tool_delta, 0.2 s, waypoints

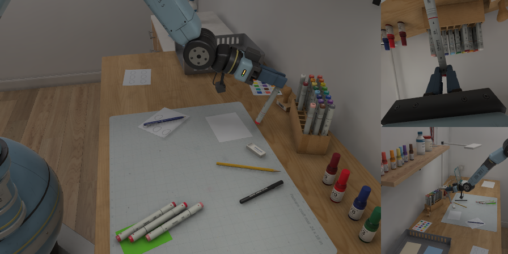R 232 385 744, 93 35 -7, 6 4 100, 15. Camera 589, 0 58 81, 100 0 0

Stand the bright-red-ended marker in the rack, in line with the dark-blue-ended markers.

R474506525503482502485
